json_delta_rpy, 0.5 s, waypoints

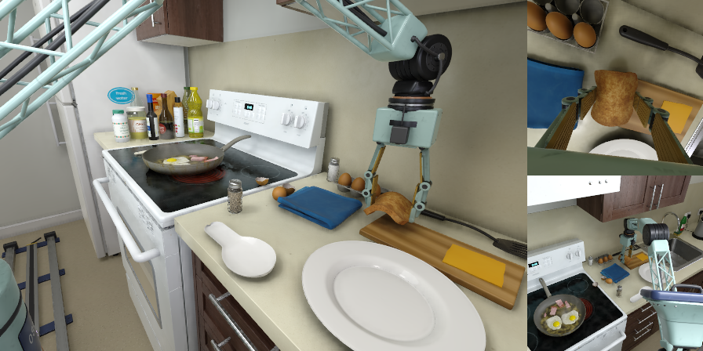R 880 -433 974, 1 -5 -100, 17 -98 5, 86. Base. Camera 251 -646 1259, 62 70 -35, 75 -65 4

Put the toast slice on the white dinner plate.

{"arm": {"position": {"x": -6.5, "y": -0.4, "z": 20.9}, "rotation": {"roll": 2.7, "pitch": 0.6, "yaw": -0.4}}, "base": {"forward": 0.1, "left": 0.2, "turn_left": 0.0}}
